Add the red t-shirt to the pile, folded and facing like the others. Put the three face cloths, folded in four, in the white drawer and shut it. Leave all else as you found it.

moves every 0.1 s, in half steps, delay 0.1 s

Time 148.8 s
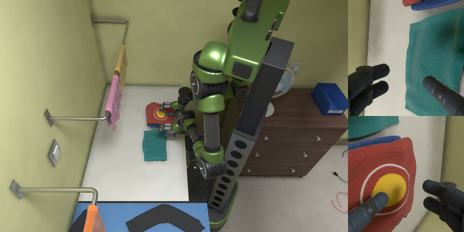C547 R495792534425563520436423499041t500470645i512528647m488528647e609741542 L496792489425563519564576502040t500529646i512472647m488472647e552732397

R489500483487510492500t500507499i500495499m500495499 L480504477508482487500t500497499i500502499m500502499
R486500478485514491500t500502500i500498500m500498500 L474506471510476486500t500491498i500507499m500507499
R483500478481516489500t500506499i500495499m500495499 L470506469512472482500t500503501i500498501m500499501
R482500476480518487500t500499500i500501500m500500501 L469508467512470482500i500498501
R479500475480518487500i500501500 L469508467513468480500
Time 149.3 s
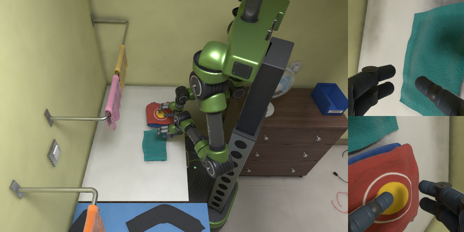C547 R493792531430569519432427511029t500476645i512523646m488523646e604742541 L492793485428568513570570515024t500520644i512479646m488479646e560732400

R479500475480518487500t500498501 L469510467513468480500
R480502477480518487500m500501500 L469510467513468480500
R480502477480518487500 L470510469513470480500
R480504477480518487500 L470510469513470480500
R480504477480518487500 L470510472514468481500
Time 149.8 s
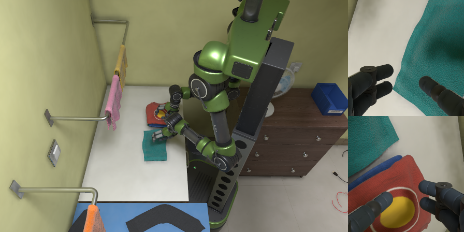C547 R488793526439577517428437529032t500475646i512524646m488524647e594743539 L486795478437577504573557537031t500524645i512476646m488477646e570733410

R479502478478520488500 L471510474514468481500
R480504480479520485500 L474510474514468481500
R480504480479518485500 L475510476513468480500
R480504480480518487500 L476512478513468480500
R481506479480518487500 L477512479513468480500
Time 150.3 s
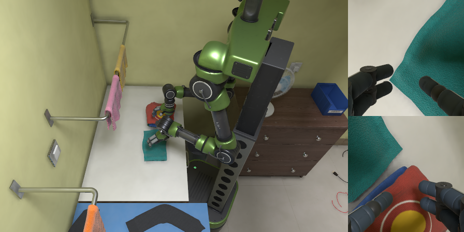C547 R484794521450586512428451549032t500475646i512524646m488524647e584743537 L480798472449586499569541560031t500524645i512476646m488476646e572736423

R480506480478518488500 L478512481513470480500
R480506480478518488500 L479512483513470480500
R481506481478518488500 L480512484513468480500
R479506483480520487500 L481514486513468480500
R480508484480520487500 L483514489513468480500
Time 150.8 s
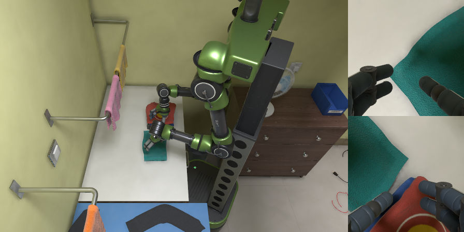C547 R480795517459591505432465565032t500475646i512524646m488524647e576742536 L475801468463593498559525577031t500524645i512476646m488476646e567738431

R479508483480520487500 L485514491513470480500
R482510483484522487500 L486512493512470482500
R479510483486526485500 L487514494509470485500
R480512484490530485500 L487514494506472487500
R477516484492534484500 L488516496504472488500
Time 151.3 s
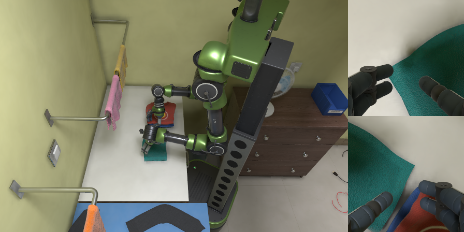C547 R475798514468595500441480578032t500475646i512524646m488524647e568741535 L472804467476597499543512590031t500524645i512476646m488476646e562740435

R480520484494536483500 L486516497504474488500
R477524484494536483500 L489518498504474488500
R479526485494536483500 L489518498504474488500
R479528485494534483500 L489518498504474488500
R479530485495534484500 L491518497503474486500
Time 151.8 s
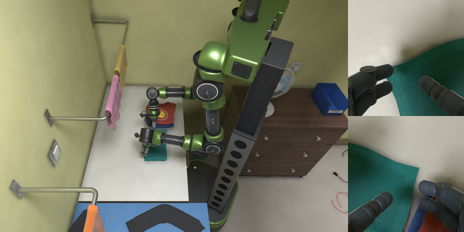C547 R471802510481598502460490591032t500475646i512524646m488524647e560738534 L469808466485599498526506596031t500524645i512476646m488476646e558741437

R480534487495534484500 L491518497503474486500
R480536487495536484500 L492518498504474488500
R480536487494536483500 L493520497504474488500
R481534489495532484500 L494520499504474488500
R482530490494528487500 L494516499503478491500
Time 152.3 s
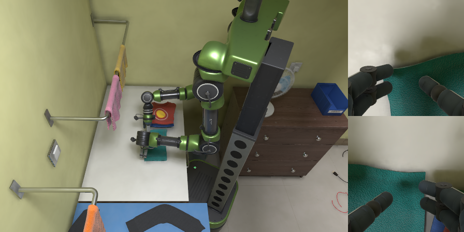C547 R467810508493600501483497599032t500475646i512524646m488524647e550735533 L467812465494600499509502600031t500524645i512476646m488476646e553742438

R487524494495522489500 L497512499502482492500
R491518497497518492500 L500510500501486494500
R494510499 L503506501502492496500
hold
R502500499
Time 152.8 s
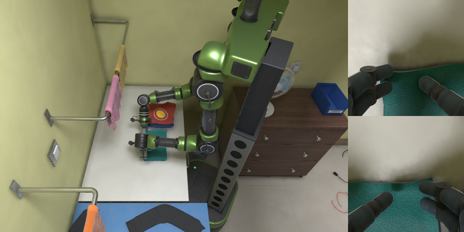C547 R464814507500600500496500600032t500475646i512524646m488524647e546732533 L467814465500600500498500600031t500524645i512476646m488476646e552742438

hold
hold
R503504501 L503504501
R503510501 L503508501
R503514501 L506512501
R502514499 L507514500498500501500
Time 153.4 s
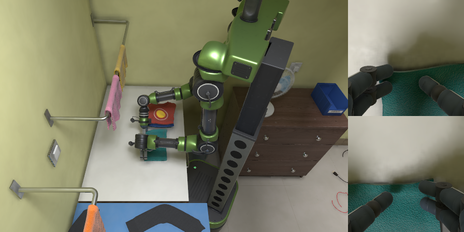C547 R464815506500600500497500600032t500475646i512524646m488524647e545732533 L467815465500600500498500600031t500524645i512476646m488476646e552742438

R503514501500502500500 L507516500
R503514501 L507514500
L506510501
hold
hold
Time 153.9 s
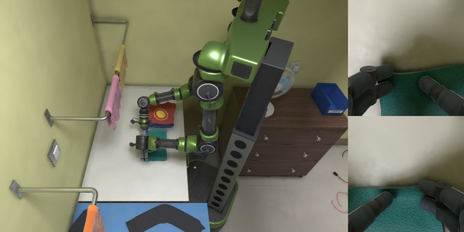C547 R464818506500600500498500600032t500475646i512524646m488524647e544731533 L468818465500600500498500600031t500524645i512476646m488476646e552742438

hold
R503500501
R503502501 L503500501
R503504501 L503502501
R502504499
R502504499 L503502501
Lt500501501m500499501
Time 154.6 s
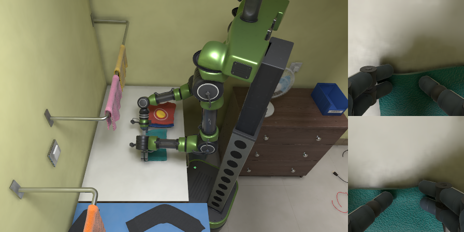C547 R464819506500600500498500600032t500475646i512524646m488524647e543731533 L468819465499600500498500600031t500524645i512476646m488476646e552742438

Rt500499500 L503502501
Ri500500501
L503504501
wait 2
Rt500504500i500496500m500496500 Lt500496500i500504500m500504500
R502502499t500505500i500495500m500495500 L501502502t500495500i500505500m500505500
R502502496t500505500i500495500m500495500 L502502503t500495500
R503502493t500505500i500495500m500495500 L502502506t500495500i500505500m500505500
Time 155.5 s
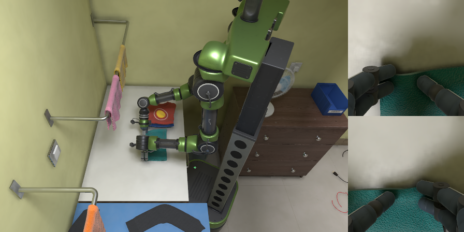C547 R464819506500600500498500600026t500478646i512520647m488521647e543731533 L468819465500600500498500600025t500522646i512480646m488479646e552742438

R503502493t500505500i500495500m500495500 L502502506t500494500i500505500m500505500
R503502493t500505500i500495500m500495500 L502502506t500494500i500505500
R503502493t500506500i500495500m500495500 L502504506t500494499i500505500m500505500
R503502493t500506500i500495500m500495500 L502504506t500493499i500505500m500505500
R503504493t500506499i500495500m500495500 L502502506t500498499i500505500m500505500
